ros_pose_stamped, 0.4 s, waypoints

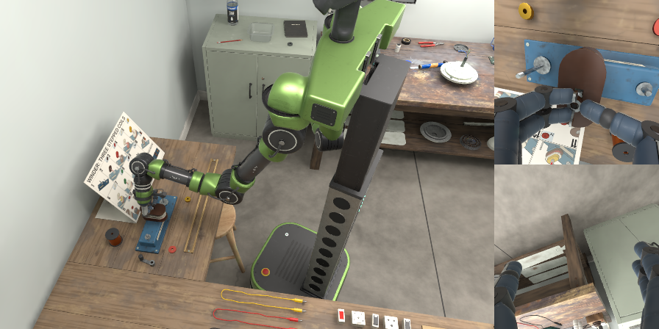R 216 -531 848, 17 -37 -91, 98 12 13, 126, tips 0 -75 146, 12 74 147, -12 74 147. L 572 384 911, 8 -17 -98, -37 91 -19, 5, tips 0 12 128, 12 -10 130, -12 -11 130. Base. Camera -203 943 2175, 33 -57 -76, -87 -49 -1
right_pose: {position: {x: 0.2162, y: -0.5307, z: 0.8481}, orientation: {x: 0.659, y: 0.723, z: -0.082, w: 0.190}}
right_gripper: {position: 0.1261}
right_thumb: {thumb_x: 0.0000, thumb_y: -0.0749, thumb_z: 0.1456}
right_index: {index_x: 0.0115, index_y: 0.0737, index_z: 0.1467}
right_middle: {middle_x: -0.0115, middle_y: 0.0737, middle_z: 0.1467}
left_pose: {position: {x: 0.5718, y: 0.3842, z: 0.9113}, orientation: {x: -0.190, y: 0.977, z: -0.091, w: 0.026}}
left_gripper: {position: 0.0055}
left_thumb: {thumb_x: 0.0000, thumb_y: 0.0120, thumb_z: 0.1284}
left_index: {index_x: 0.0115, index_y: -0.0101, index_z: 0.1304}
left_middle: {middle_x: -0.0115, middle_y: -0.0110, middle_z: 0.1305}
base: {forward: 0.0000, left: 0.0000, turn_left: 0.000}

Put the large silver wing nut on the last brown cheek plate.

right_pose: {position: {x: 0.2164, y: -0.5307, z: 0.8480}, orientation: {x: 0.659, y: 0.723, z: -0.081, w: 0.189}}
right_index: {index_x: 0.0115, index_y: 0.0736, index_z: 0.1468}
right_middle: {middle_x: -0.0115, middle_y: 0.0736, middle_z: 0.1467}
left_pose: {position: {x: 0.5725, y: 0.3841, z: 0.9007}, orientation: {x: -0.191, y: 0.977, z: -0.092, w: 0.027}}
left_gripper: {position: 0.0000}
left_thumb: {thumb_x: 0.0000, thumb_y: 0.0089, thumb_z: 0.1272}
left_index: {index_x: 0.0115, index_y: -0.0065, index_z: 0.1282}
left_middle: {middle_x: -0.0115, middle_y: -0.0063, middle_z: 0.1282}
